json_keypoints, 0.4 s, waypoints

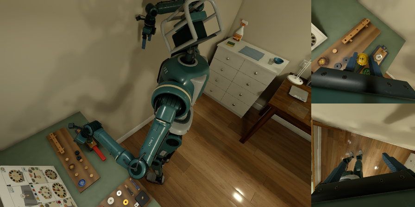R 328 -267 1274, 8 -2 -100, 0 -100 2, 110. L 506 370 943, 61 1 -79, 2 -100 1, 34. Base. Camera 31 741 1810, 11 -67 -73, -95 -28 11
{"right": {"points": [318.3, -264.5, 1393.7, 328.4, -202.3, 1272.6, 327.9, -332.3, 1275.6]}, "left": {"points": [432.0, 369.4, 1037.9, 506.1, 343.5, 943.2, 504.9, 397.1, 942.8]}, "base": [0.0, 0.0, 0.000]}

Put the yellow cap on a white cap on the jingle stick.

{"right": {"points": [320.1, -264.9, 1393.9, 328.8, -202.7, 1272.7, 328.4, -332.7, 1275.7]}, "left": {"points": [427.2, 323.9, 1013.6, 499.2, 293.9, 918.9, 502.2, 344.5, 918.7]}, "base": [0.1, -0.4, -0.001]}
